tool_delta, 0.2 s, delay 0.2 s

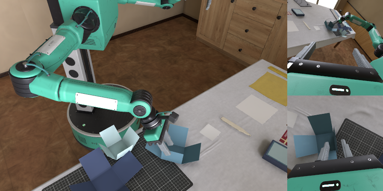R 81 669 439, 45 87 -21, -29 -8 -95, 35. L 263 406 1114, -27 35 -90, -92 -36 14, 110. Camera 1514, -1 68 73, 100 1 0

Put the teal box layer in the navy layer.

R500495533500500500465 L500500500500500500500
